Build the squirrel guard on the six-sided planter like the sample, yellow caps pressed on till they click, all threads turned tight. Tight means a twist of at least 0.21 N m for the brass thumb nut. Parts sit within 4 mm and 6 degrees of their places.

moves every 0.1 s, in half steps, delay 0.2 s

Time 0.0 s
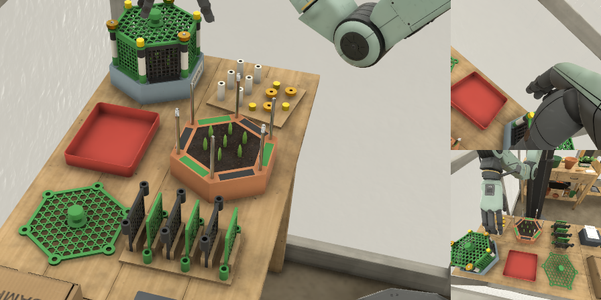C542 R481682561500600500401500514115t519487648i527625649m505626650r484626645e572667517

hold
Rm500498500
Ri497500500m500477498r500488501
Ri495500500m501448482r500451492
Ri493500499m502436455r502430465
Rm502454450r503441438
Rm502481465r504473445
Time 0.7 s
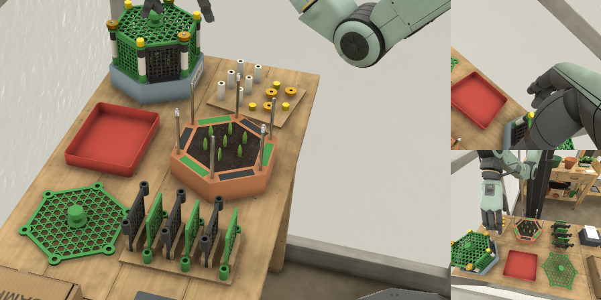C542 R481682561500600500401500514098t519487648i523624649m506585639r483591643e572667517

hold
Rm500498492r500500491
Rm500499494
B500500503
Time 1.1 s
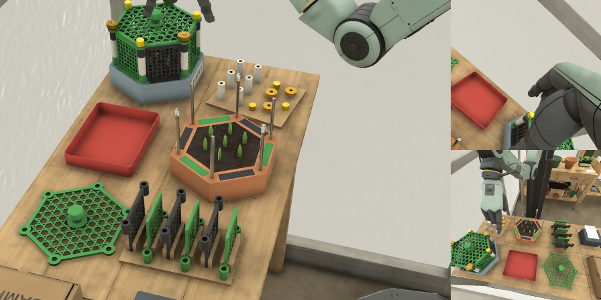C542 R481682561500600500401500514081t520487647i520621650m508553595r487548581e572667517

B499500510
B498500521
R500500498 B497500531
R499498496 B497500539
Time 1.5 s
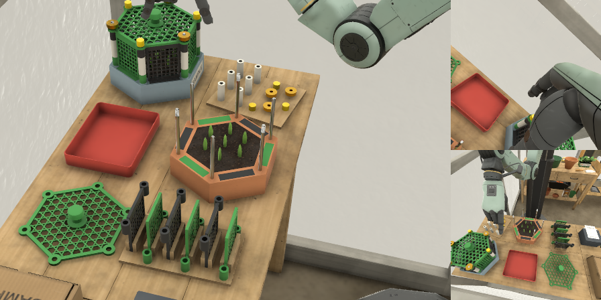C542 R479682558500600500401500512080t520487647i520621650m508552590r487548580e572667517

B496500547
R500500498 B495500553
R500500498 B495500558
B495500561
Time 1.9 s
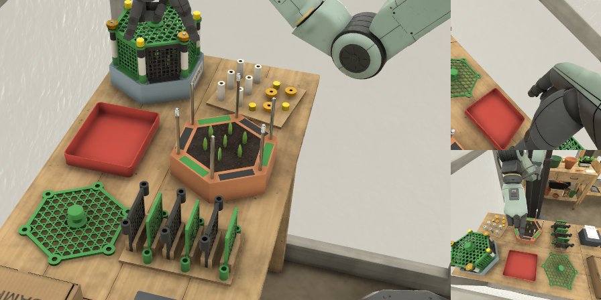C542 R472682536500600500400500499080t520487647i520621650m508552590r487548580e569666508

R500500498 B494500562
B494500562
B494500561
B495500557
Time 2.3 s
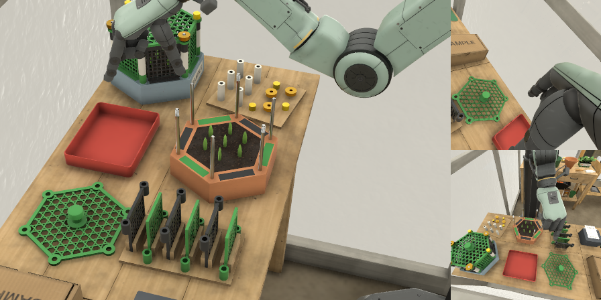C542 R467682503500600500402500480080t520487647i520621650m508552590r487548580e568667494

B495500552
B496500545
R500500502 B497500537
B498500529
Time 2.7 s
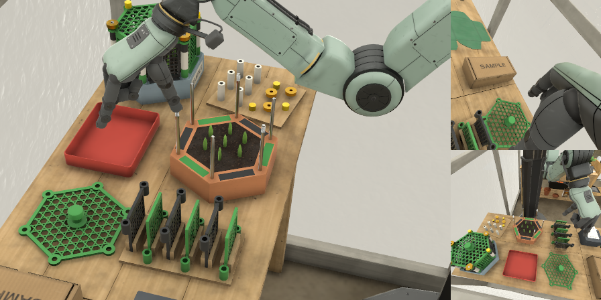C542 R468682472500600500407500464080t520487647i520621650m508552590r487548580e569667481

B498500519
R498500502 B499500509
R499500504
hold
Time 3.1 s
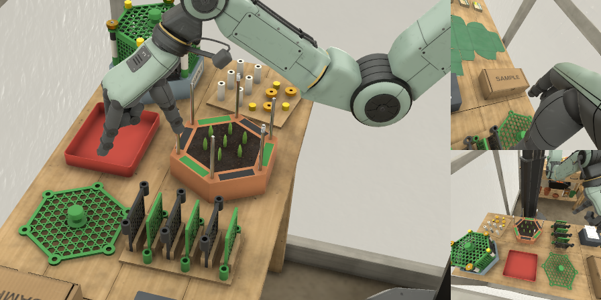C542 R470682459500600500410500456080t520487647i520621650m508552590r487548580e570667474

hold
hold
hold
R514498500500508500500t500502500i500498500
R532500499500518502500t500506501i500495500
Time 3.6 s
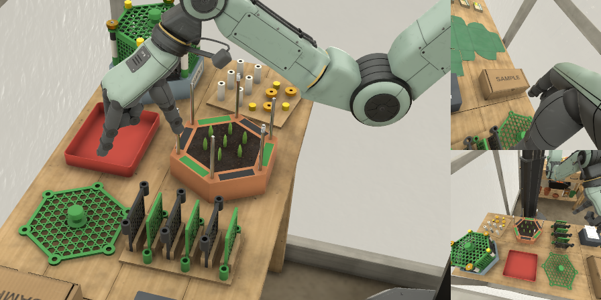C542 R470682459500600500410500456080t520487647i520621650m508552590r487548580e570666474

R558524496500530502500t500508501i500493500
R578550493498538502500t500510501i500495499
R588562493498544502500t500510500
R590562495500546502500t500511500i500495499
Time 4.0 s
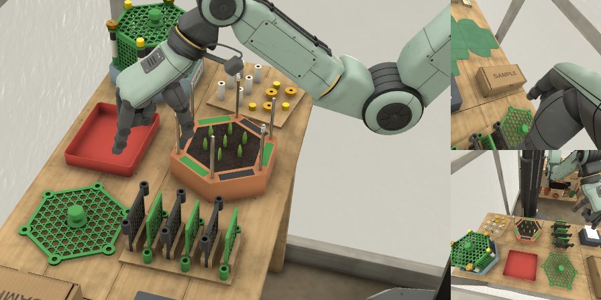C542 R477684459499600500405499469071t520493648i520613652m508552590r487548580e578672473

R588564495500546502500t500511500i500493500
R586566494500544502500t500511500i500491500
R580572495502544502500t500511500i500490500
R568574495502542502500t500510500i500490500
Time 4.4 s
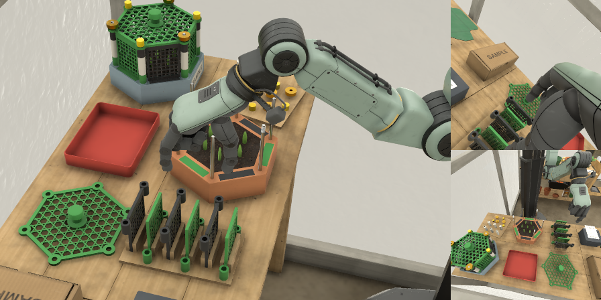C542 R496698458497600500400497504054t520506649i520606650m508552590r487548580e604682469

R540566497500530500500t500510500i500490500
R514554500500518500500t500509500i500490500
R502530500t500509500i500489500
R500510500t500509500i500489500
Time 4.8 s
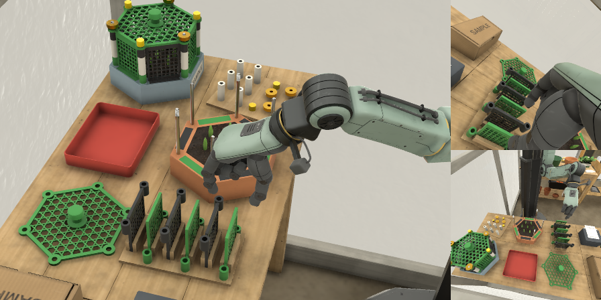C542 R511713457495600501406495533035t520519649i520593650m508552590r487548580e623685470

R500500500t500510500i501489500
Rt500510500
Rt500510500i501493500
Rt500503499i500494499
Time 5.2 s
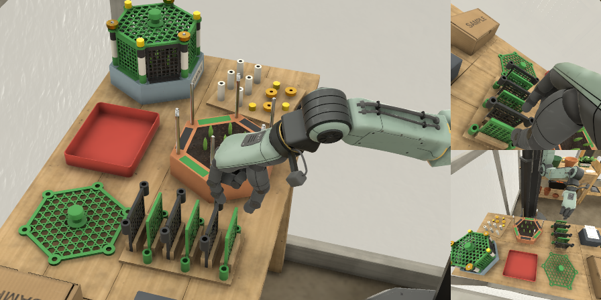C542 R511717457495600502407495536017t520530649i520580651m508552589r487548580e624685471

Rt501510497i502485496m500500497r500500497
Rt500501500i500499500m500501500r499500500
Rt500503499i500497499r499500500
Rt500508498i501494498m500500497r500501498
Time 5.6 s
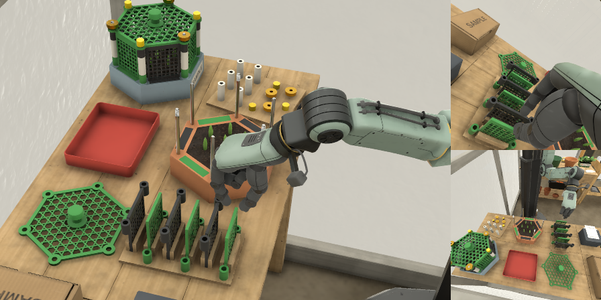C542 R511717457495600502407495536002t520539648i522569649m508552589r487548579e624686471

Rt499499501i499504501m500500501r501500501
hold
hold
hold
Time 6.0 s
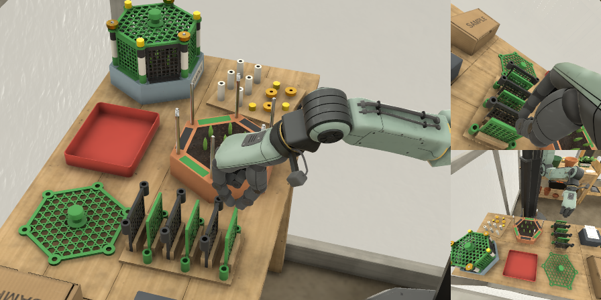C542 R511717457495600502407495536000t520546647i522565648m508553587r486549578e624685471

hold
hold
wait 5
R498516500
R494534501
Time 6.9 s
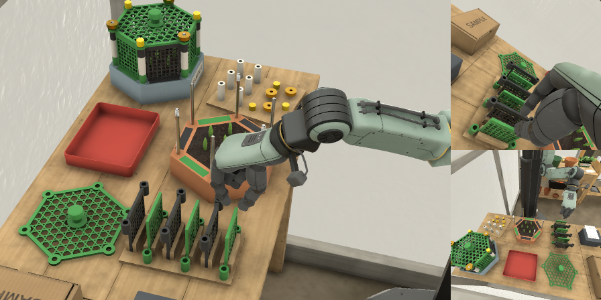C542 R511717457495600502407495536003t519541649i521572650m508553590r487548580e624685471

R494550501
R494556501
R496550503
R500538502
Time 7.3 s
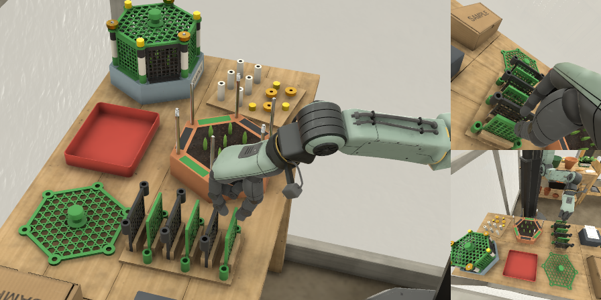C542 R510725457495600502407495536003t519541649i521572650m508553590r487548580e624686471

R502522500
hold
hold
hold
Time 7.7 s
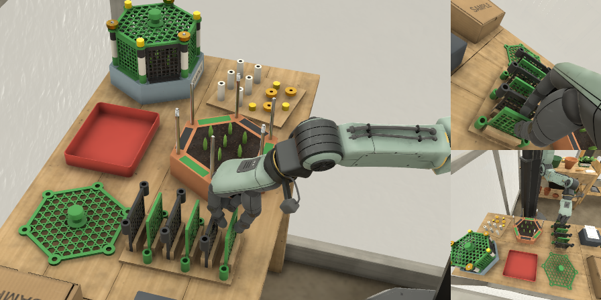C542 R510732458495600502407495536003t519541649i521572650m508553590r487548580e625686471

Rt500504500i500496500
Rt501506500i501495500
Ri501494500
Rt500505500i501494500
Rt500501499i500498499
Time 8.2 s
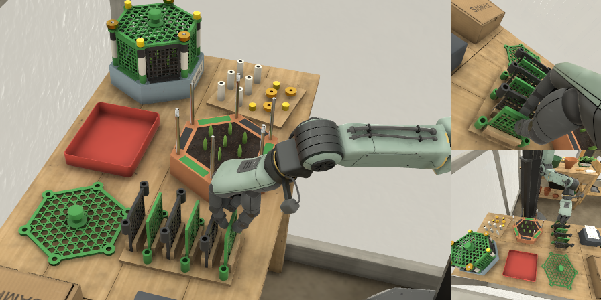C542 R510732458495600502407495536000t519545649i522569650m508553590r487548580e626686471

Rt501507497i501493497m500500498r500500498
Rt501513495i502488495m500499496r500500496
Rt502516495i503486495
R500484500m500500496r500500496
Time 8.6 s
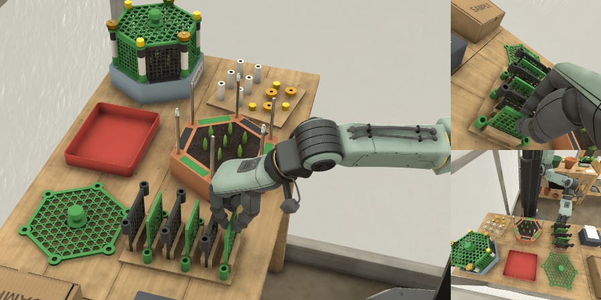C542 R510732458495600502407495536000t520546648i522567650m508553589r487548579e626686471

R500458500500502500500t501514495m500500496r500500497
R498426500500508500500i501485494m500500496r500500497
R498398502500520500500i501485494m500500496r500500497
R497384517500530500500
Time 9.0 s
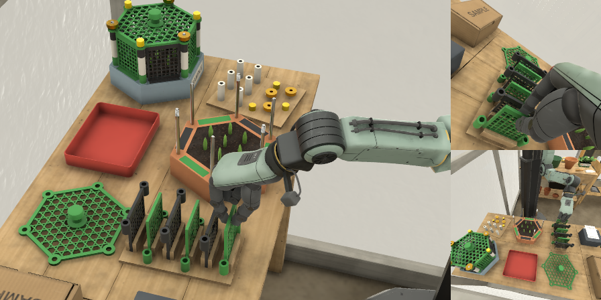C542 R510726458495600502407495537000t520547648i523567650m508552583r487548574e625686471

R496386537502532498500t503513496m500500496r500501497
R494400564502532498500
R490418589500534498500m500500497r500501497
R489438607500534498500
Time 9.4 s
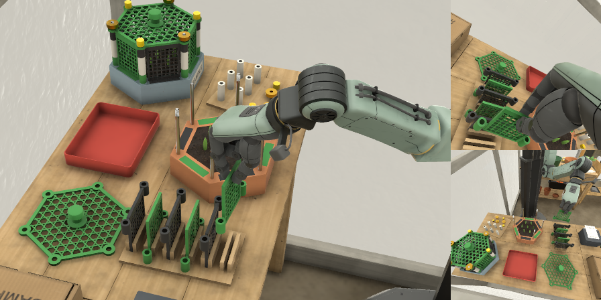C542 R509702463495600503417494556000t519547648i522566650m508553579r487549570e616685468

R489454615502534498500t502514495m500501498r499501498
R489466619502534500500
R488472622502532500500m500501499r499502499
R488476624502532500500
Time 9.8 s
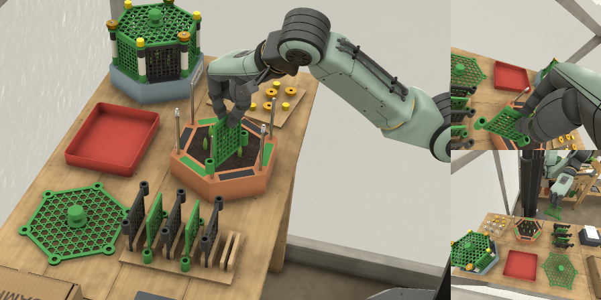C542 R507689487496600503434495575000t519547648i522566650m508553576r486550568e604682470

R490478625502534500500
R490478625502534500500
R488476624502534500500
R488480624504534499500
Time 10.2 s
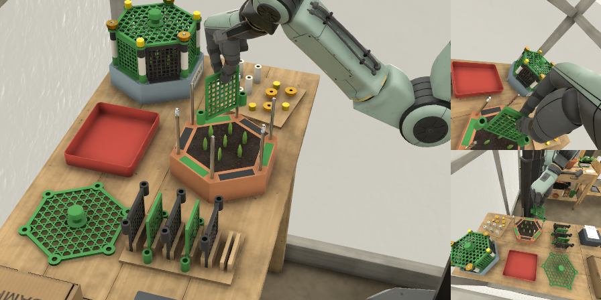C542 R505684514498600503455496589000t519547648i522566650m508554576r486552567e594679476

R490484623504532499500
R493500603502528500500
R495526566502522500500
R497534531502514502500
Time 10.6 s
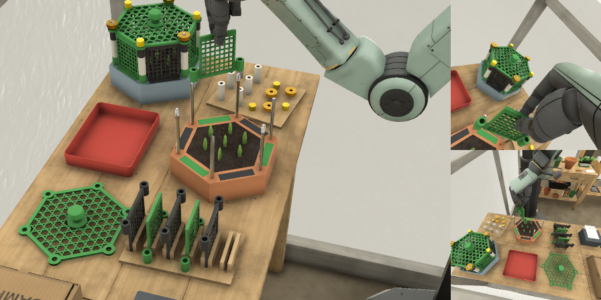C542 R502680540499600504478496597000t519547648i522566650m508554576r486552567e583673486

R500518510
hold
R500500500
hold
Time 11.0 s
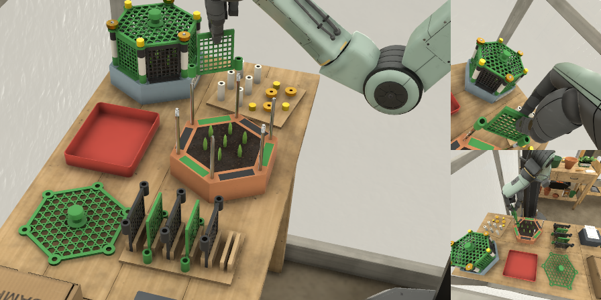C542 R502685546499600505486495599000t519547648i522566650m508554576r486552567e581672489

R500504500502504500500
R502510498506508499500
R501516496506508499500
R500518498
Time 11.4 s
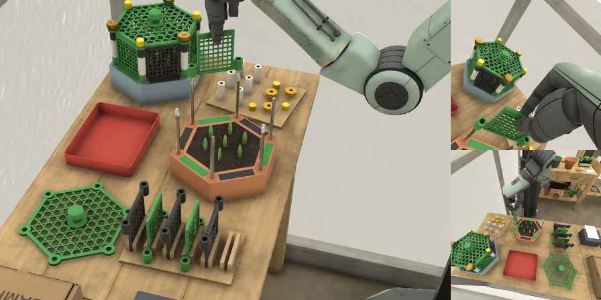C542 R502686547499600506488494599000t519547648i522566650m508554576r486552567e581672489

R500518500
R500516502
R500516500
R502516500
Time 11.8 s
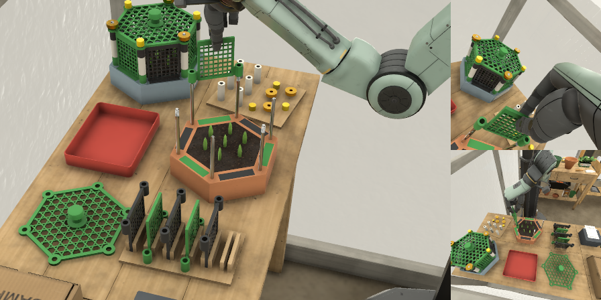C542 R502690546500600508491492599000t519547648i522566650m508554576r486552567e582673488

R502512500
R500506500
hold
hold
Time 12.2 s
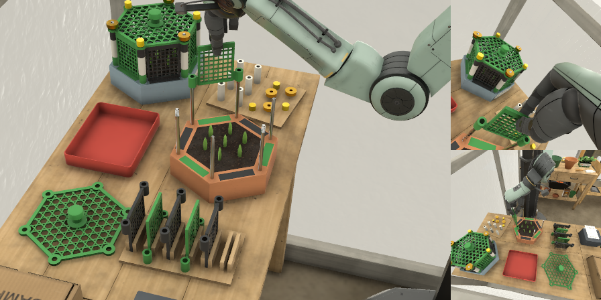C542 R502693546500600508491492599000t519547648i522566650m508554576r486552567e584674487

hold
R500520498
R500542498
R502562500t503514495i502486495
R500572500
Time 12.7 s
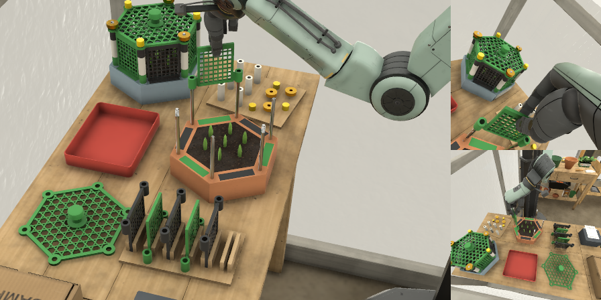C542 R502695546500600508491492599000t519547648i522566650m508554576r486552567e584674487

R500576500
R500572500
R502558500
R502542500
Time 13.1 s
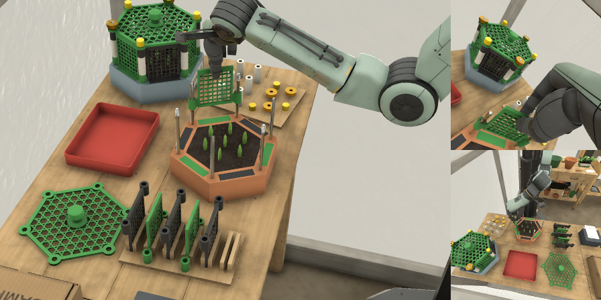C542 R502710546500600508491492599000t519547648i522566650m508554576r486552567e588676486

R500520500
hold
R500500498
hold
